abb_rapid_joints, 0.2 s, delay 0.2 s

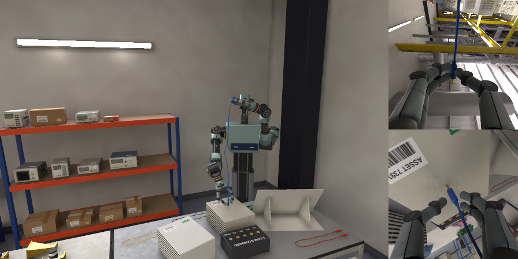R joints 45 -2 66 22 -96 -94, 679 -126 181, 22 40 -89, -22 91 36, 24, tips 0 -21 145, 12 20 146, -12 20 146. L joints 83 -17 68 56 -52 -117, 670 -92 840, 47 -81 34, 87 50 0, 5, tips 0 12 144, 12 -11 146, -12 -11 146. Torso joints 823. Base. Camera 2079 -95 939, -97 -17 -19, -16 99 -2
T_ROB_R: MoveAbsJ [45.1,-2.2,65.9,21.9,-96.0,-93.6], vmax, fine, tool0;
T_ROB_R: g_MoveTo 24.0;
T_ROB_R: Set_thumb [0.0,-20.9,145.4];
T_ROB_R: Set_index [11.5,20.2,146.3];
T_ROB_R: Set_middle [-11.5,20.2,146.3];
T_ROB_L: MoveAbsJ [82.7,-17.2,67.6,55.8,-52.2,-117.1], vmax, fine, tool0;
T_ROB_L: g_MoveTo 5.4;
T_ROB_L: Set_thumb [0.0,11.5,144.3];
T_ROB_L: Set_index [11.5,-10.7,145.7];
T_ROB_L: Set_middle [-11.5,-11.3,145.7];
Set_torso [823.0];
Set_base [0.0,0.0,0.0];

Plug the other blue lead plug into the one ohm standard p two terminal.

T_ROB_R: MoveAbsJ [44.9,-2.2,66.2,21.8,-96.0,-93.5], vmax, fine, tool0;
T_ROB_R: g_MoveTo 16.6;
T_ROB_R: Set_thumb [0.0,-16.4,145.4];
T_ROB_R: Set_index [11.5,16.2,146.3];
T_ROB_R: Set_middle [-11.5,16.2,146.3];
T_ROB_L: MoveAbsJ [82.7,-17.2,67.5,55.8,-52.1,-117.1], vmax, fine, tool0;
T_ROB_L: g_MoveTo 0.0;
T_ROB_L: Set_thumb [0.0,-8.5,134.3];
T_ROB_L: Set_index [11.5,10.0,134.9];
T_ROB_L: Set_middle [-11.5,7.7,135.7];
